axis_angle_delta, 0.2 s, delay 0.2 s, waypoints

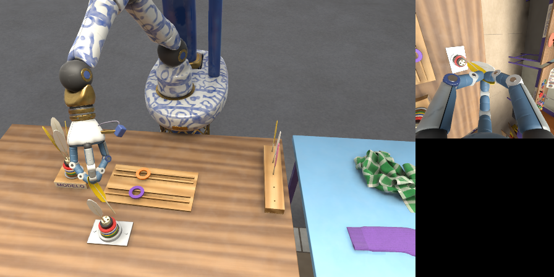R 659 -111 253, 54 14 -83, 73 -57 38, 1, tips 0 -10 144, 6 3 143, -8 4 144. Base. Camera 1155 207 885, -72 -5 -69, -7 100 1

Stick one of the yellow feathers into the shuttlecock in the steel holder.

position: 1.0 -3.8 -0.4; rotation: -0.92 -0.07 -0.39 0.1; gripper: 0.0; thumb: 0.0 0.3 -0.1; index: -0.7 0.2 -0.3; middle: 1.0 -0.4 -0.6
base: 0.1 -0.1 0.0
